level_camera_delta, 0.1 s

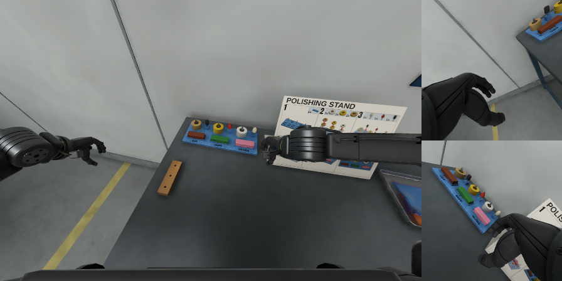R 201 415 297, 0 100 0, 0 0 100, 45, tips 13 11 104, 20 68 106, 5 68 106, -8 34 56, -18 33 50. L -405 416 295, 0 100 0, 7 0 -100, 42, tips 13 -12 105, 19 -66 105, 5 -66 106, -9 -34 55, -18 -33 50. Base. Head 0 48. Camera 558, 0 74 67, 100 0 0

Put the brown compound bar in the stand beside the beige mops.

done
